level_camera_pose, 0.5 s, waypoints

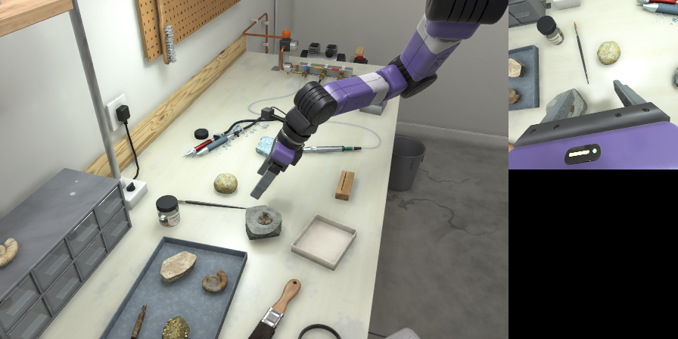R 6 642 847, -48 88 6, 18 3 98, 90. Camera 722, -1 58 81, 100 1 0
R501660462452588506518503598090

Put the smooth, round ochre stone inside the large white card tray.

R486661471467589530569501573090
